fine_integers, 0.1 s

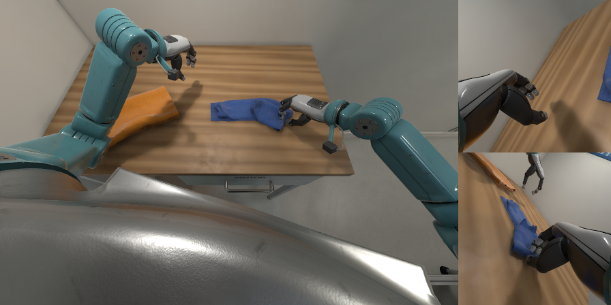R 491 -71 868, 16 25 -96, 52 80 30, 9, tips 16 39 121, 21 61 124, 4 66 124. L 533 282 938, 23 7 -97, -96 15 -22, 40, tips 15 -20 124, 21 -74 125, 4 -75 125. Base. Camera 147 18 1284, 39 12 -91, 30 -96 0
49121,-7132,86808,8532,29008,4383,917,1611,3931,12125,2113,6069,12373,426,6628,12414,53265,28156,93766,-19016,22038,-1416,3958,1460,-1996,12450,2115,-7449,12515,407,-7459,12519,0,0,0

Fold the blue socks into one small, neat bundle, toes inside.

49254,-6882,86708,8540,29006,4379,0,1811,5431,11525,2013,4969,11973,426,5928,12214,53247,28129,93766,-19015,22039,-1417,3976,1471,-1970,12451,2111,-7461,12496,412,-7383,12513,-5,-5,-1
